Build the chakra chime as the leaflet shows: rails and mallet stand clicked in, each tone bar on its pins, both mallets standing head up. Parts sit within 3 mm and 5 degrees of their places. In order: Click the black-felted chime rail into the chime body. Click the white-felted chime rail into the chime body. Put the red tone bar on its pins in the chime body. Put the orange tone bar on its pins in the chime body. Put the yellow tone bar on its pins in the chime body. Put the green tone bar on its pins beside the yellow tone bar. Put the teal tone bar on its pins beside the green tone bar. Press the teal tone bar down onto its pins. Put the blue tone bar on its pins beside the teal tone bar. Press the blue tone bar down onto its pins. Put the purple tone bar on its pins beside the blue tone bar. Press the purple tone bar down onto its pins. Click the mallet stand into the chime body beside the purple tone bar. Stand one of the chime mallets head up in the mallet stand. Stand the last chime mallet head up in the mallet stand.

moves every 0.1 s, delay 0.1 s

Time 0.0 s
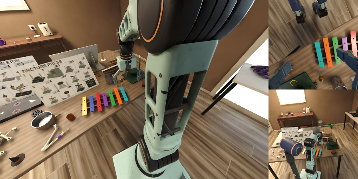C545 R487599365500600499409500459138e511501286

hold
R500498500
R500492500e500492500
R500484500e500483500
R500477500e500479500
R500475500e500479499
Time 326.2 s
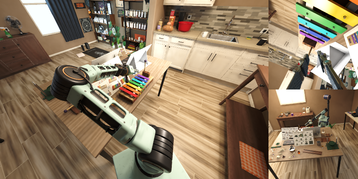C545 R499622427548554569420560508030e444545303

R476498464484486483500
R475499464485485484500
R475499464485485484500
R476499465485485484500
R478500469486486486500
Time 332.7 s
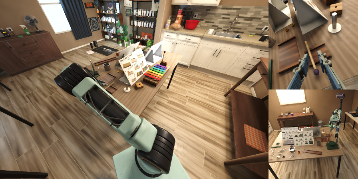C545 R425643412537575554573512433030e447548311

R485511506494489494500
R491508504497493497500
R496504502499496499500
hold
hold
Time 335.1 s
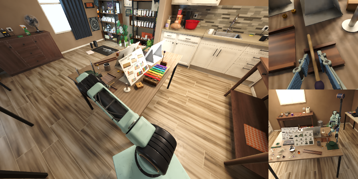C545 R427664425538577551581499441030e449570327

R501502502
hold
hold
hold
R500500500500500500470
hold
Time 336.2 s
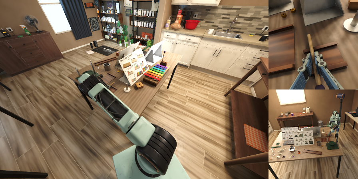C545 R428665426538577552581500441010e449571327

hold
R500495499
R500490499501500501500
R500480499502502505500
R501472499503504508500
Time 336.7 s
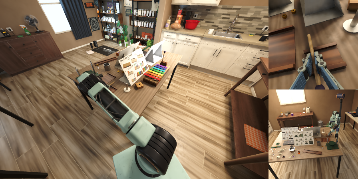C545 R428662425537577552581502441010e449566325

R501462497504507513500
R502457496504509517500
R503454495504510520500e517450483
R504454494504511521500
R502453492504511522500
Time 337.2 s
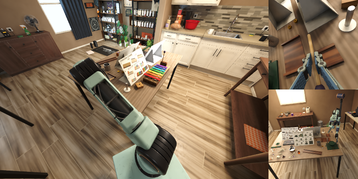C545 R428642424523581554569526432010e455546320

R503452492502511522500
R504453493501511522500
R504454493500512522500
R504453492499512522500
R504454492498511522500
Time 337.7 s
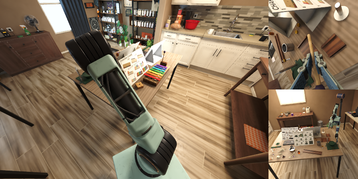C545 R430614419498583556531554422010e474519309

R504459493498510520500
R503465494498508517500
R501475496498505511500
R501484497499503507500
R501493499499502504500
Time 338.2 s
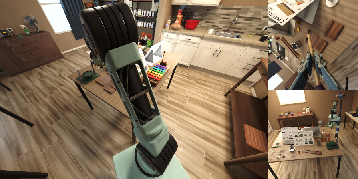C545 R432595416481581555502557418010e487511304

hold
R499500501500500500500
hold
R500500500
B500497493
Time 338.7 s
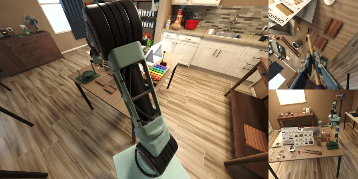C545 R432594416479581555499556417010e487511303

B499491480
B498484466
B497478454
B496473444
B495470437
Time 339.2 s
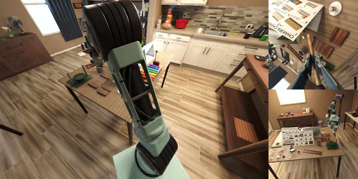C545 R432594416480581555499557418010e487511303

B494467431
B494467430
B495467431
B495469435
B495473442
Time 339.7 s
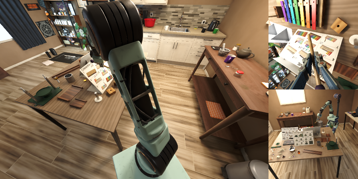C545 R432594416479581555499556417010e487511304

B496477451
B498483463
B499489476
B500495490
B506497498
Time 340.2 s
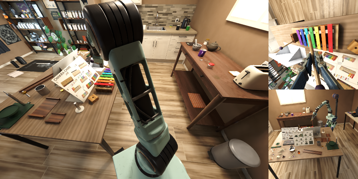C545 R432594416479581555499556417010e487511303

B517494501
B531489501
B542484500
B550481500
B554479500
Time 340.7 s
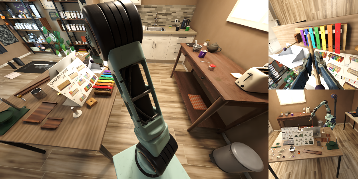C545 R432594416479581555499557418010e487511307

B555479500
B553480500
B547482500
B537486500
B526490500
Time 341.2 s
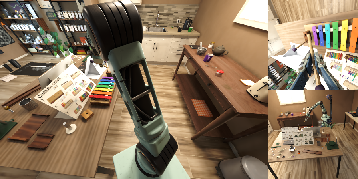C545 R432594416479581555499556417010e487511305

B513495500
R500499498501500500500
hold
hold
hold
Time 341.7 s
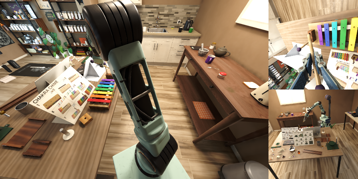C545 R432594416479580556500557418010e487511303

hold
hold
R501502505499501503500
R502504511499503506500
R504508519497505510500
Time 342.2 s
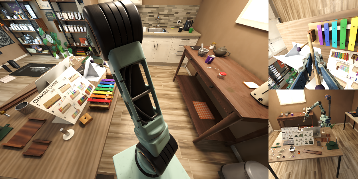C545 R432594416478580555498556417010e487511304

R505511525496507514500
R506515533494508519500
R507517537493509522500
R508518539493510522500
R508519538492510522500
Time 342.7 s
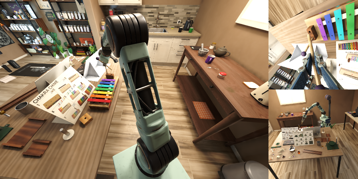C545 R434601431464577552472544415010e493517319

R507522535490509522500
R507524533490509522500
R506523528491508519500
R505521521492506516500
R503517514494504512500
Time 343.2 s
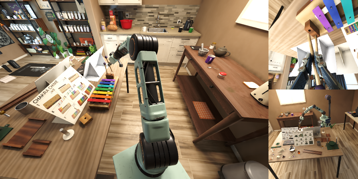C545 R438614451443567546444509418010e508536342

R502512508496503508500
R500505503
R500501500499500501500
R500500500
hold
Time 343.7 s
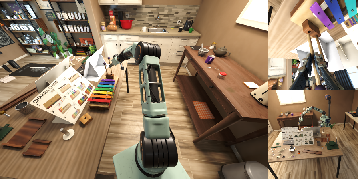C545 R439619454437564545441499419010e511541346

hold
R498503499
R497505499
R496506498
R496505498500500499500
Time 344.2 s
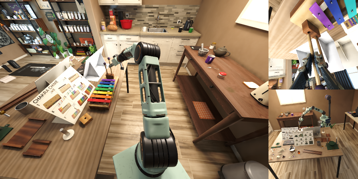C545 R438620454437564545441499419010e511541346

R498504499
R499504500
hold
hold
hold
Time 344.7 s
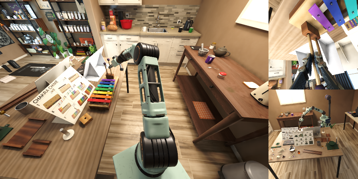C545 R437622453438564545441499419010e510542346

hold
hold
R501500500
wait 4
R500500500499500501500
R500504500
